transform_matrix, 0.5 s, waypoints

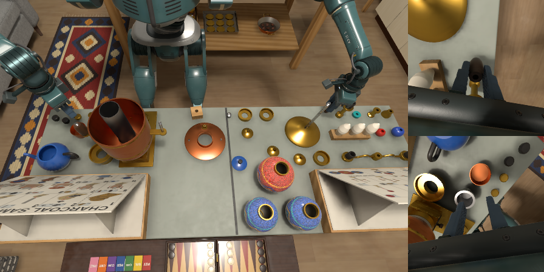R 378 -292 158, 0 1 -100, -70 -71 0, 36. L 313 663 65, 0 1 -100, -97 26 0, 23. Base. Camera 777 129 770, -43 4 -90, 3 100 2
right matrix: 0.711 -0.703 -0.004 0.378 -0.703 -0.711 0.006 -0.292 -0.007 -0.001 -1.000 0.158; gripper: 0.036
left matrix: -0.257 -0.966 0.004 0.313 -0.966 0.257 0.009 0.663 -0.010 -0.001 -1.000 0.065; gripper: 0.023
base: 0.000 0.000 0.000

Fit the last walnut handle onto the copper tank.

right matrix: 0.996 -0.093 -0.007 0.318 -0.093 -0.996 0.008 -0.296 -0.007 -0.008 -1.000 0.062
left matrix: -0.256 -0.967 0.004 0.309 -0.967 0.256 0.008 0.543 -0.009 -0.001 -1.000 0.125; gripper: 0.000
